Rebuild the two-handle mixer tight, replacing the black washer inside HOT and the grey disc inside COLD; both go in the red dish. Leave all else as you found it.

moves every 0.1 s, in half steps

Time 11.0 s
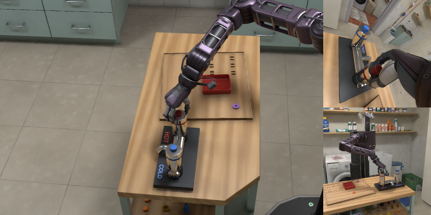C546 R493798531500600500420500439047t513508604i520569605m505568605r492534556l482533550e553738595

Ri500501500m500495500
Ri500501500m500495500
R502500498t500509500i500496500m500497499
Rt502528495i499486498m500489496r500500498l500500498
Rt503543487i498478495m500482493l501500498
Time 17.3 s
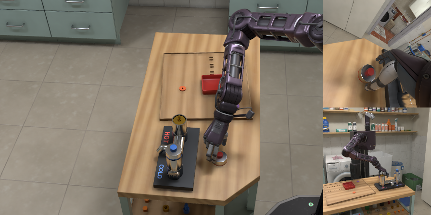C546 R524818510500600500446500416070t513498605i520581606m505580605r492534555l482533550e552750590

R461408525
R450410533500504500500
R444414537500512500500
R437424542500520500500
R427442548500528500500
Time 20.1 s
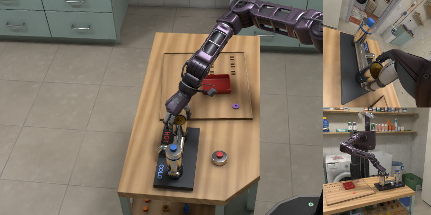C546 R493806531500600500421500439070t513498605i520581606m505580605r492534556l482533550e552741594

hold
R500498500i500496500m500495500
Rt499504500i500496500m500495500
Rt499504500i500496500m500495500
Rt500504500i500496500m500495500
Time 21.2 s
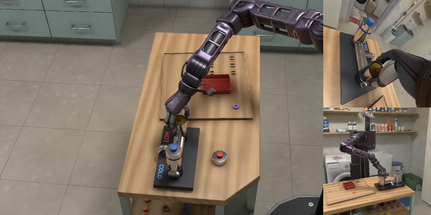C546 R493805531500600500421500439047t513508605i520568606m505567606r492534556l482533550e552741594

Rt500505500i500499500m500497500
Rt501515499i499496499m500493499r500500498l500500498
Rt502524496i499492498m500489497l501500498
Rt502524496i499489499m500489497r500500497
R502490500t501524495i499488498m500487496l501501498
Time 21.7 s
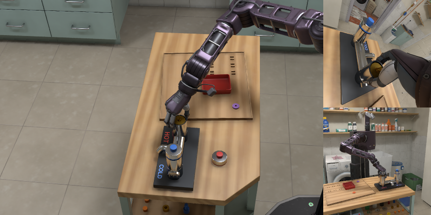C546 R493805531500600500421500439044t513510605i520567605m505566605r492533554l482533549e552741594

R502470500m500487497r500500498l501500498
R502450498i499487498r500500498
R502440498r500500498l500500498
R504436498
R502434500r500500498l500500498
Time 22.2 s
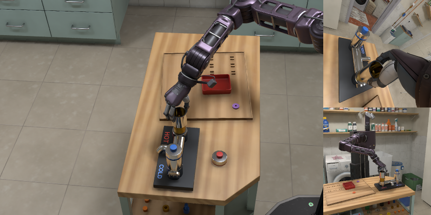C546 R493794531500600500421500439043t513510604i521566605m505566605r492533551l482533546e553737596

R507438507500502500500
R515448522500504500500r500500498l500501498
R525464541500506500500
R535484556500508500500
R543506569500508500500r500501499l500501499
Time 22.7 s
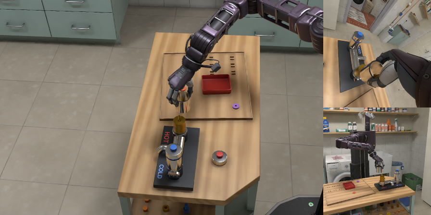C546 R496784537500600500419500442043t513510604i521566605m505566605r492533549l482534544e560732602

R546524579500510500500
R547546581502510500500
R544566575502510498500
R541582565500510498500t502524496r499501499
R538590562500512500500
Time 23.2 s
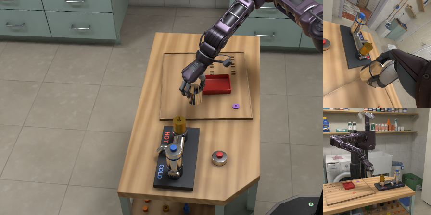C546 R508796558500600500414500449043t513510604i521566605m505566605r492534548l482535543e574728610

R536586558500510500500
R533578552500510500500
R525562541500508500500
R520548530502506500500
R512528517
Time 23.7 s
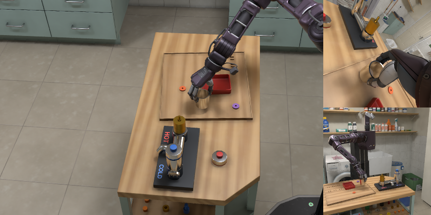C546 R515814570500600500410500456043t513509605i521566605m505565605r491535547l482535543e577728611

R507512505
R502502500
hold
hold
R502508498
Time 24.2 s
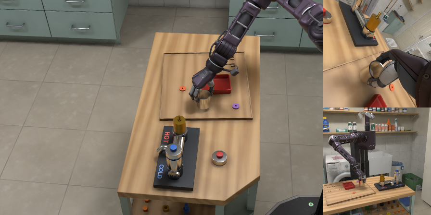C546 R516816571500600500410500456043t513509605i521566605m505565605r491535547l482535543e577728611

R502516498
R502520498
R500516498
hold
hold
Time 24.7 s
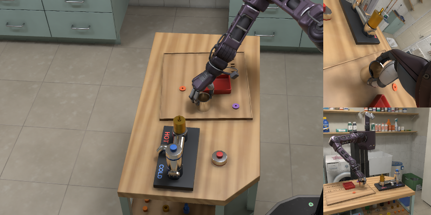C546 R516820571500600500410500456043t513509605i521566605m505565605r491535547l482535543e575730611

R502500498
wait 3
Rt501519497i499492499m500491498r500501500
Rt500506500i499497500m500497500
Rt500499500i500501500m500501500r500499500
Rt500497500i500503500m500503500r500499500
Rt500496500i500505500m500505500
Rt500491500i500511500m500512500r500500503l500500502
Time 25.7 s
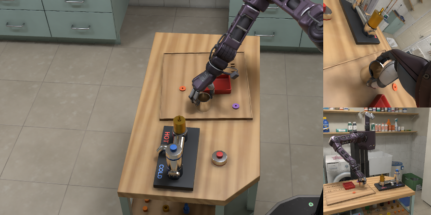C546 R516820571500600500410500456052t513505605i520570605m505569606r491535547l482535543e575730611

Rt500494500i500509500m500510500r500499503l500499503
Rt500497500i500505500m500506500r500499506l501498505
R500496498500502500500l500499503
R500478498t500501500i499500500l500500503
R499456496500506500500r500500502l500500502
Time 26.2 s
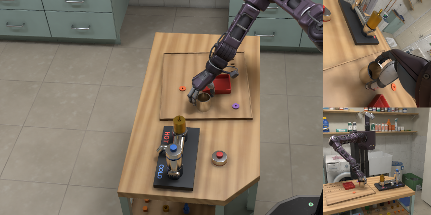C546 R516817571500600500410500457063t513501605i520577605m505577606r492533553l482533548e576729611

R494438485500514500500
R486430470500524500500r500500502
R473432449500532500500l500500501
R465438434500536500500
R458440421500538500500
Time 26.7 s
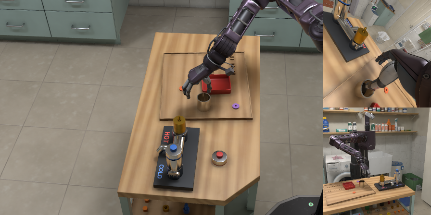C546 R510801561500600500402500480063t513501605i520577605m505577606r492533556l482533550e576728611

R453440415500538500500
R450450410500540500500e413526451
R450464408500540500500
R450478408502538502500
R455494415502534500500
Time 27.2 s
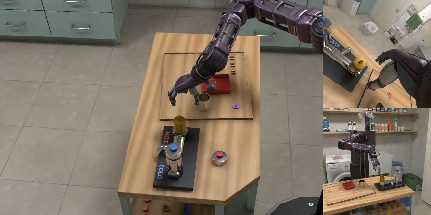C546 R498792539500600500401500513063t513501605i520577605m505577606r492533556l482533550e555734597

R465498434502526500500e435514430
R478500456500518500500e457498451
R491498477500510502500
hold
hold
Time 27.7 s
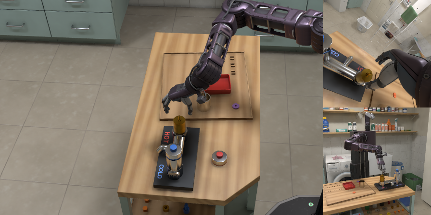C546 R493792531500600500403500525063t513501605i520577605m505577606r492533556l482533550e544736586

R502500500
hold
R502508500500510500500t500502500i500499500m500499500e493494491
R504522499500530500500t500510500i500496500m500495499r500500499l501500499e476472471
R504534498500548500500t500503500i500499500m500498499r500501500l501500500e461450450
R502538500500562500500t500511500i500494500m500494499r500501498l501500499e450438428
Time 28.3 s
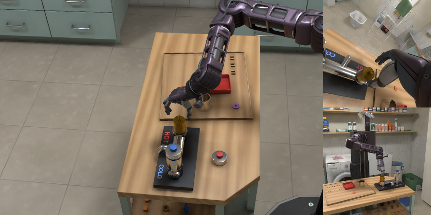C546 R494796531500600500409500541055t513507605i520575605m505574605r492534555l482533549e540731581

R500536500500572500500t500498500i500499500m500499500r500500501l500500501
R500532502502582500500
R502528500502582500500m500502501r500500501e463464396
R500522500502576500500e475474412
R502516498500558500500e484494438
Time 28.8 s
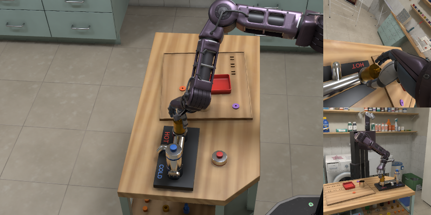C546 R493804531500600500452500588055t513505605i520574605m505574605r492534556l482533550e531720559

R504508499500530500500e492502469
R504502499
hold
hold
Rt500504500i500496500m500495500
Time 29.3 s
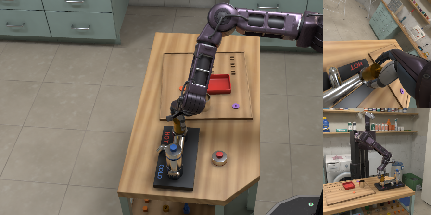C546 R493805531500600500464500593056t513505605i520574605m505574606r492534556l482533550e530720555

hold
Ri500495500m500495500e499494494
Rt500504500i500495500m500495500
Rt500504500i500495500m500494500
Ri500495500m500494500
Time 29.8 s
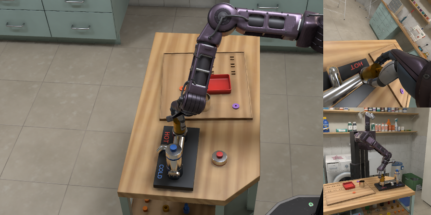C546 R493805531500600500464500593043t513510605i520567605m505566606r492534556l482533550e530720554

Rt500504500i500495500m500494500
Rt500504500i500495500m500494500
Rt500499500i500495500m500499500
Rt500501500i500499500m500498499
Rt501515497i500494498m500492497r500500499l500500499
Rt502530492i499487497m499486495r500500497l500500498
R504498498500498500500t503538487i498482495m499482493
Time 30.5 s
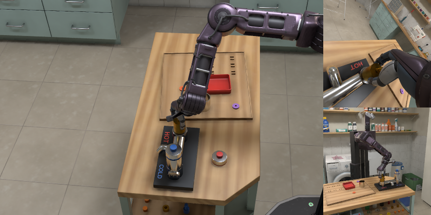C546 R493805531500600500464500593035t513514604i520561605m505561605r492534555l482533549e530720554

R502498500500482500500t502533489i498484496m499483494l501500498
R502498500500462500500t501526493i498486497m500485495r500500498l501501498
R502498500500450500500t501528492i499485496m500485495r500500498
R500498498500448502500t498532489i499483495m501484494r500500498l500500498e507486523
R500498498500448502500t496536487i499481494m501483493r500500498l500500498
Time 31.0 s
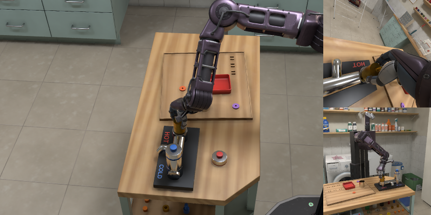C546 R494805532500600500439500579033t519514605i519561605m504558605r492534551l482534546e531718559

R499498496500448500500t495537486i499480494r500500498e514502547
R497498494500448500500t494537486r500500498l500500498e518522562
R497498494498450500500r500501498e520524562
R499498494498466500500
R501498496500484500500
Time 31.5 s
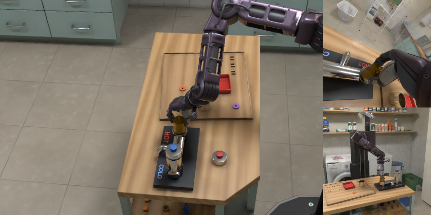C546 R493805531500600500413501550033t511514604i521560605m506560605r492535549l482534544e534720570

Rt501530491i498486496m499486495r500501498l500501499
Rt503526493i498488497m499486496
Rt504528492i497487497m499485495
Rt505527493m499486495r499501499
hold
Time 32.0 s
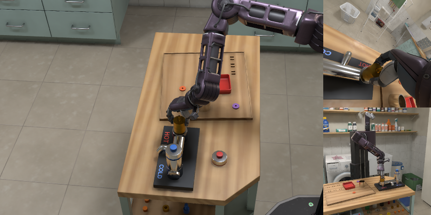C546 R493805531500600500413500548034t509514604i520560605m505561605r491536547l482535543e534720570

R502498502t505528492i498486496m499485495
Rt506532490i498484496m500483494
Rt506536487i498482494m500482493
Rt505534488i498483495m500483493
Rt505531491i498485496m499485495
Rt504527493i498487497m499487496
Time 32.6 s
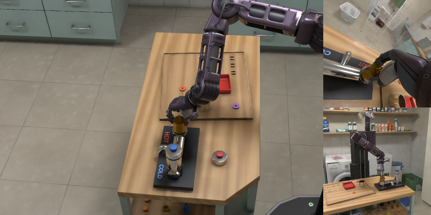C546 R493805531500600500413500549033t511514605i521560605m506560605r491536547l482535543e534720570

R504498499500478500500t504524494i498489497m499489496e514516532
R504500498500436500500
R504500498498402500500t503519496i498491498m500491497
R504498498498388500500t501519496
R506498497500390500500t500520496i498489498e553536580
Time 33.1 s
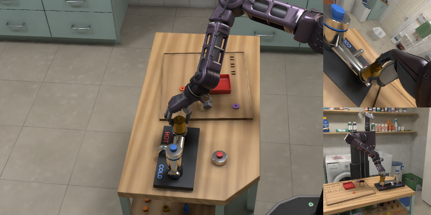C546 R493805531501600500401501485034t514514604i520562605m505560605r491536547l482535543e541722583

R506500497500400500500t499521495i498488497m500490497
R508500499500408500500e527518535
R506500497498422500500t500519496
R506500499498436500500e497486494
R504500499500448500500e498498498
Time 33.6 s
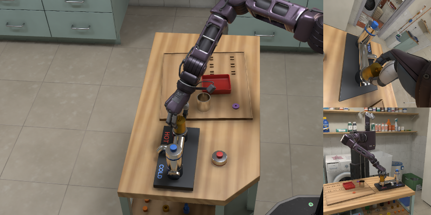C546 R493805531500600500432500426034t513515604i519562605m505561605r491536547l482535543e546725590

R504500499502450500500
R506500501500442500500
R506500501500432498500
R506500499500424498500
R508500499500412498500t500517496
